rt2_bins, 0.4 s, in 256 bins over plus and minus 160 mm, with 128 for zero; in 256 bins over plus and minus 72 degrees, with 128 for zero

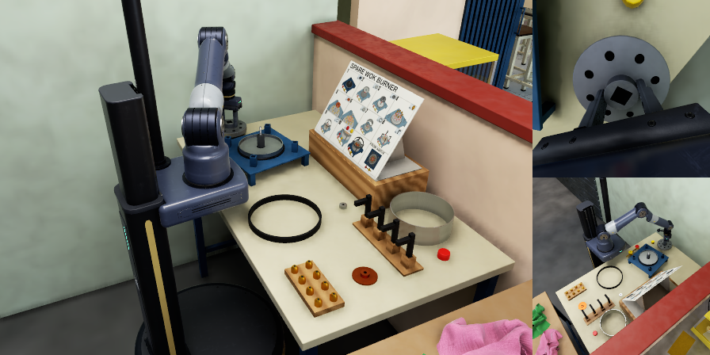R 358 514 68, 0 -1 -100, -65 76 -1, 48. Base. Camera -369 -1248 965, 39 76 -53, 88 -47 -2

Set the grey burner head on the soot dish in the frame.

0 132 81 183 128 128 132 167 128 128 128
